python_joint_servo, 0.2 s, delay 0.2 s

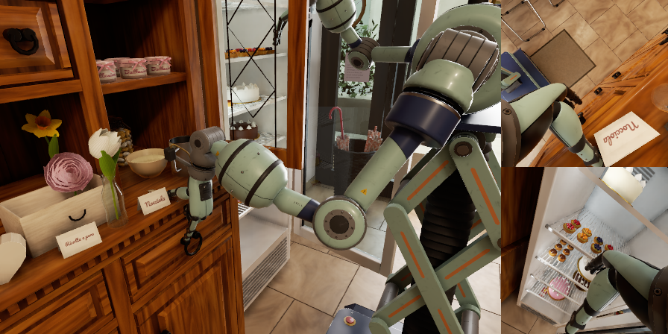R joints 84 23 -35 92 46 -117 37, 605 -179 1282, 0 0 -100, 100 0 0, 96, tips 15 -12 123, 21 106 124, 4 106 125, -13 107 122. L joints 20 29 8 97 22 -103 167, 561 472 898, 78 2 -62, 62 -17 77, 73, tips 15 13 122, 16 -106 124, 6 -43 74, -10 -40 66. Torso joints 452. Camera 22 911 1296, 54 -75 -38, -82 -57 -3
right.servo_j([1.469, 0.409, -0.607, 1.603, 0.798, -2.050, 0.645])
right.gripper.move(0.096)
right.move_thumb(0.015, -0.012, 0.123)
right.move_index(0.021, 0.106, 0.124)
right.move_middle(0.004, 0.106, 0.125)
right.move_ring(-0.013, 0.107, 0.122)
left.servo_j([0.349, 0.508, 0.137, 1.687, 0.381, -1.806, 2.922])
left.gripper.move(0.073)
left.move_thumb(0.015, 0.013, 0.122)
left.move_index(0.016, -0.106, 0.124)
left.move_middle(0.006, -0.043, 0.074)
left.move_ring(-0.010, -0.040, 0.066)
torso.move(0.452)

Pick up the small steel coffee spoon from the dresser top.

right.servo_j([1.469, 0.410, -0.606, 1.604, 0.798, -2.050, 0.645])
left.servo_j([0.327, 0.508, 0.149, 1.712, 0.385, -1.814, 2.924])
left.gripper.move(0.070)
left.move_thumb(0.015, 0.011, 0.123)
left.move_index(0.015, -0.106, 0.124)
